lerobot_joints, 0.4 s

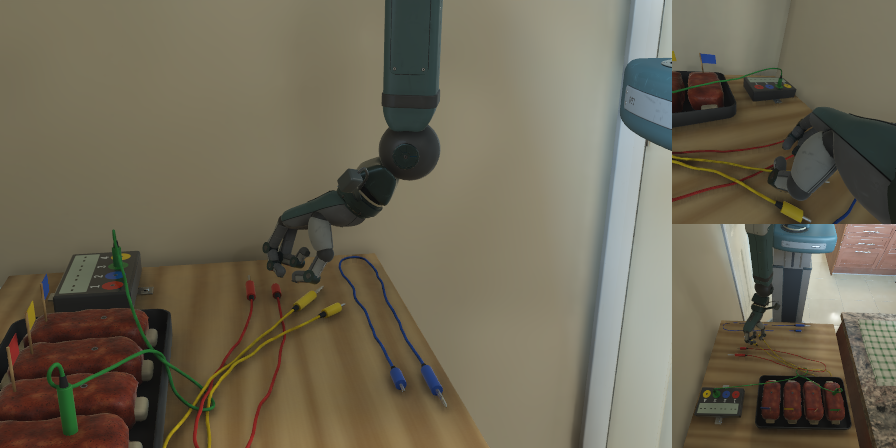R joints 18 60 120 -44 39, 547 -128 49, 33 28 -90, 66 -75 1, 6, tips 18 32 107, 18 63 108, 6 43 74. Torso joints 810. Base. Camera 583 795 444, -10 -94 -32, -99 11 0
{"j1.pos": 18.4, "j2.pos": 59.6, "j3.pos": 120.2, "j4.pos": -44.3, "j5.pos": 38.6, "grip.pos": 7, "thumb_x.pos": 17.8, "thumb_y.pos": 31.6, "thumb_z.pos": 106.6, "index_x.pos": 17.7, "index_y.pos": 62.6, "index_z.pos": 108.0, "middle_x.pos": 6.3, "middle_y.pos": 43.5, "middle_z.pos": 74.4, "t1.pos": 810.3, "forward.pos": 0.0, "left.pos": 0.0, "turn_left.pos": 0.0}

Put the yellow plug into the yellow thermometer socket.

{"j1.pos": 20.0, "j2.pos": 59.5, "j3.pos": 120.3, "j4.pos": -42.8, "j5.pos": 35.8, "grip.pos": 7, "thumb_x.pos": 17.8, "thumb_y.pos": 31.2, "thumb_z.pos": 105.8, "index_x.pos": 18.3, "index_y.pos": 63.0, "index_z.pos": 107.4, "middle_x.pos": 6.3, "middle_y.pos": 43.5, "middle_z.pos": 74.7, "t1.pos": 810.3, "forward.pos": -0.1, "left.pos": 0.0, "turn_left.pos": 0.0}
